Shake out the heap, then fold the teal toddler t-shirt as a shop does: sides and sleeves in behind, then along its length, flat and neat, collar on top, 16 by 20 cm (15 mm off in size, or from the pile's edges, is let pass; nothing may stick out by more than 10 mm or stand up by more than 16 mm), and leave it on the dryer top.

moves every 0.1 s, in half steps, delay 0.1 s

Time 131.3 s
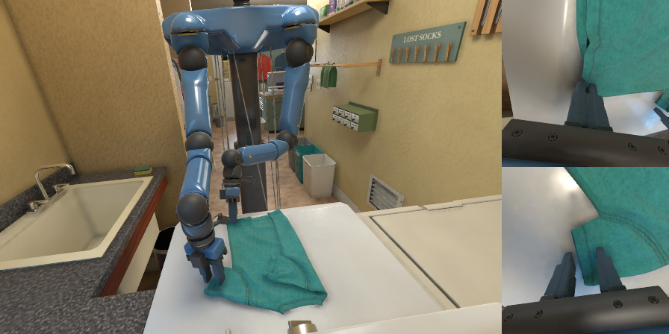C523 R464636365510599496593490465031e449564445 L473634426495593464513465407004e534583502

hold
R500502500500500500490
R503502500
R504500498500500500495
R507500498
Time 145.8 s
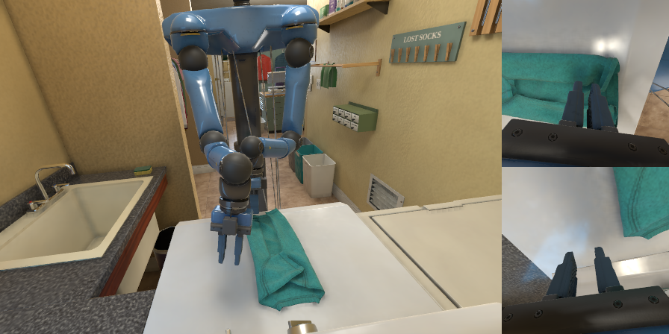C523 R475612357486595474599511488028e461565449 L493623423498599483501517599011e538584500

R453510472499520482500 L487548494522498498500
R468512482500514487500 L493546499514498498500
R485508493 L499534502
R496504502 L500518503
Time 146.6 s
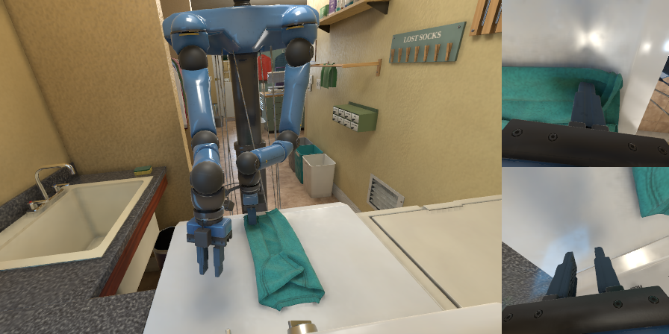C523 R467615353494597475597500476028e454563446 L491634422500600496499504600000e534581491

hold
L499498504
L500496510
L499496514
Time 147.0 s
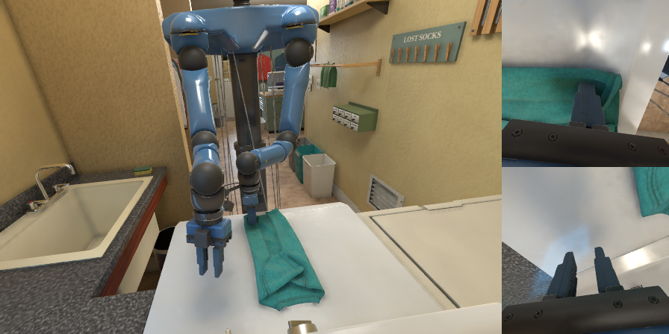C523 R466615353494597475597500476028e454563446 L491634423500600496499504600000e534581492

L497496516
L497498516
L499500514
L499500514
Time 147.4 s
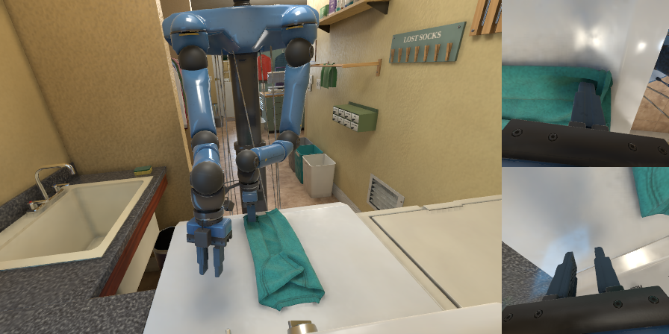C523 R466615353494597475597500476028e454563446 L490633426500600496499504600000e534582494

L499500514
L500500510
L499498504
hold
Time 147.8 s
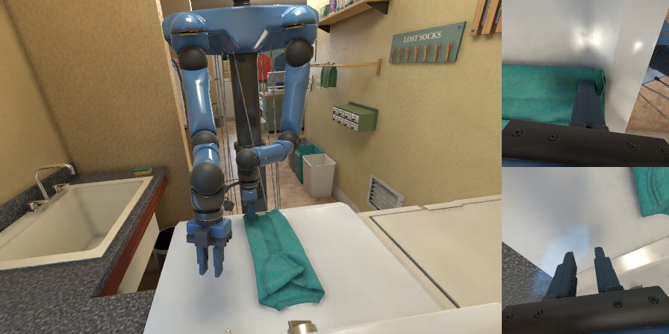C523 R466615353494597475597500476028e454563446 L490633428500600496499504600000e535582496

hold
L498502506
L496502512
L493500515
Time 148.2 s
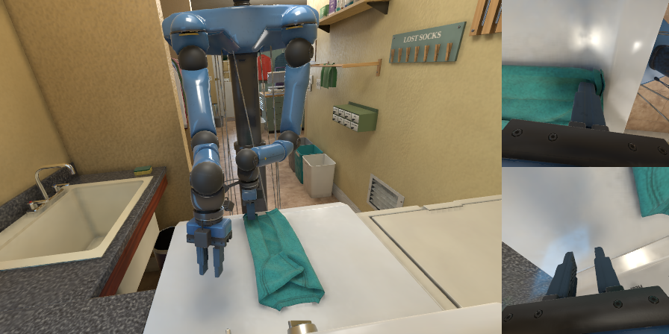C523 R466615353494597475597500476028e454563446 L490634429500600496499504600000e535583496

L493500518
L495502519
L495502519
L496500517
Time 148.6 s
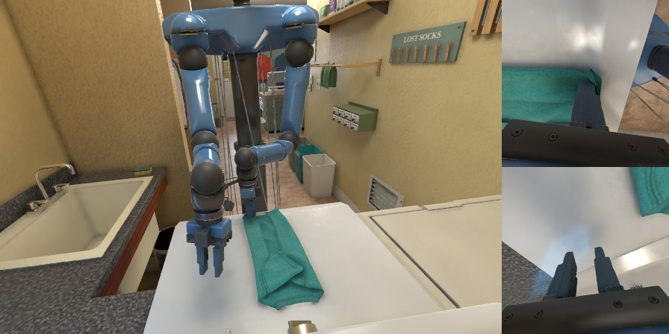C523 R466615353494597475597500476028e454563446 L489634433500600496499504600000e536583498

L498498519
L498496519
L501490518
L507478516
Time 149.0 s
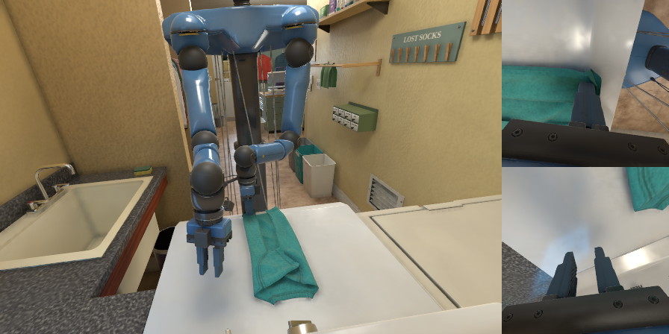C523 R466615353494597475597500476028e454563446 L488633437500600496499504600000e537584501

L516468513
L523466506
L524466502
L516478500
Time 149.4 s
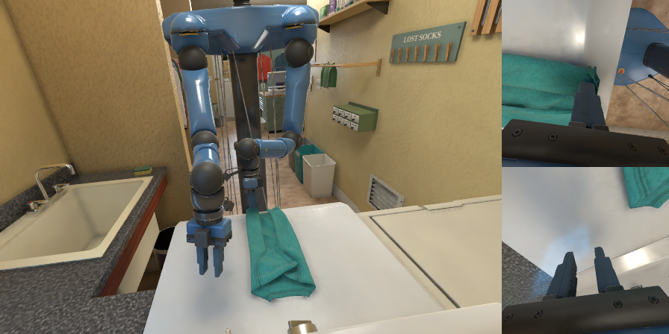C523 R466615353494597475597500476028e454563446 L492626439500600496499504600000e539584503

hold
hold
L500500500
hold
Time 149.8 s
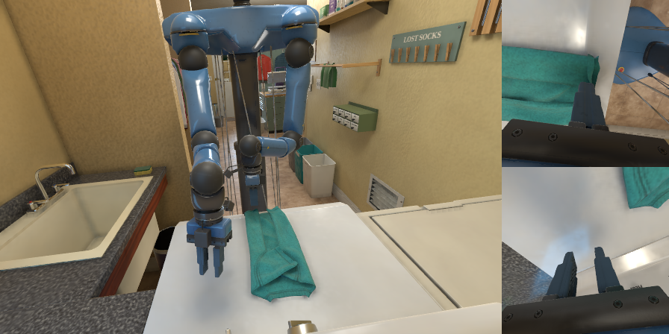C523 R466615353494597475597500476028e454563446 L493625439500600496499504600000e540584503

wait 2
L500500500500502500500
L504496498498508499500
L511492496497514495510
L518490494493522492507
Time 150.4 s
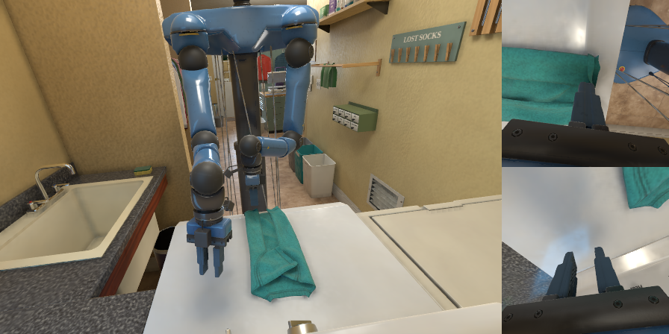C523 R467615353494597475597500476028e454563446 L494624439500600496502504600000e540584503

L520488491492528491508
L522488492493530489500
L522488492492530488500
L520488491492530488500
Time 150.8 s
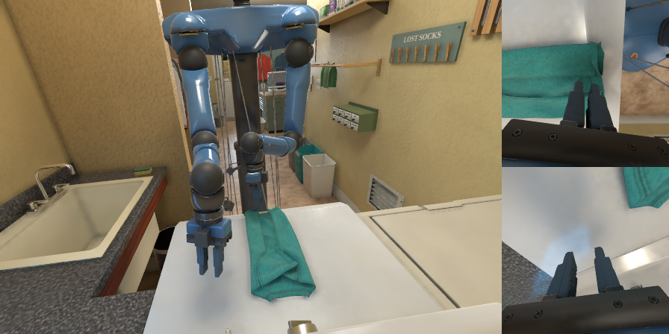C523 R466615353494597475597500476028e454563446 L498622437506599490522508597010e541585504

L520490491492532488505
L520492491490532490500
L520492491492530491503
L519492489493530489500
